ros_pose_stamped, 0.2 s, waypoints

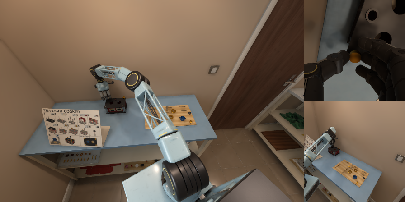R 946 172 1004, -6 1 -100, -99 11 6, 19, tips 0 -21 176, 30 15 177, 0 22 179, -30 14 177. Base. Camera 12 165 1757, 63 -33 -70, -46 -89 0
pose: {position: {x: 0.9460, y: 0.1717, z: 1.0038}, orientation: {x: 0.667, y: -0.745, z: -0.022, w: 0.021}}
gripper: {position: 0.0194}
thumb: {thumb_x: 0.0000, thumb_y: -0.0209, thumb_z: 0.1763}
index: {index_x: 0.0303, index_y: 0.0147, index_z: 0.1773}
middle: {middle_x: 0.0000, middle_y: 0.0218, middle_z: 0.1785}
ring: {ring_x: -0.0303, ring_y: 0.0141, ring_z: 0.1768}
base: {forward: 0.0000, left: 0.0000, turn_left: 0.000}

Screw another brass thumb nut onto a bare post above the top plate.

pose: {position: {x: 0.9471, y: 0.1737, z: 1.0010}, orientation: {x: 0.667, y: -0.745, z: -0.023, w: 0.021}}
gripper: {position: 0.0041}
thumb: {thumb_x: 0.0000, thumb_y: -0.0159, thumb_z: 0.1748}
index: {index_x: 0.0303, index_y: 0.0141, index_z: 0.1766}
middle: {middle_x: 0.0000, middle_y: 0.0129, middle_z: 0.1756}
ring: {ring_x: -0.0303, ring_y: 0.0139, ring_z: 0.1769}
base: {forward: 0.0001, left: 0.0000, turn_left: 0.000}
